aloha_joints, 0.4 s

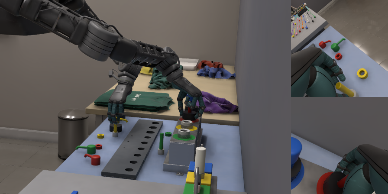R joints 63 0 -91 64 28 -73 88, 598 75 128, 0 0 -100, 98 -20 0, 42, tips 14 17 124, 25 73 125, 6 75 125, -11 44 55. L joints 22 51 -63 115 71 -53 -52, 308 104 70, 0 0 -100, 13 99 0, 25, tips 15 -27 124, 24 -67 126, 6 -67 125, -10 -40 66. Torso joints 462. Base. Camera 713 -1510 559, -17 96 -23, 98 19 4
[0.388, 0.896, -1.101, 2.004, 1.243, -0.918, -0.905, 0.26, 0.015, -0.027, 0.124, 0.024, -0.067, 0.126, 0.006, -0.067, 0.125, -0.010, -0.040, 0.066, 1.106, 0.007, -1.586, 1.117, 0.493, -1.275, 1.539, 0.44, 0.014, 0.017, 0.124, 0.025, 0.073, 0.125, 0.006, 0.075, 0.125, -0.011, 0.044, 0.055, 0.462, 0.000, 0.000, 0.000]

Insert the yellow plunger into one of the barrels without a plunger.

[0.387, 0.898, -1.101, 2.005, 1.243, -0.917, -0.905, 0.27, 0.015, -0.027, 0.125, 0.024, -0.067, 0.126, 0.006, -0.067, 0.126, -0.010, -0.040, 0.066, 1.073, -0.158, -1.516, 0.892, 0.458, -1.479, 1.790, 0.28, 0.020, 0.062, 0.107, 0.021, 0.051, 0.119, 0.006, 0.052, 0.117, -0.011, 0.044, 0.055, 0.462, 0.000, 0.000, 0.000]
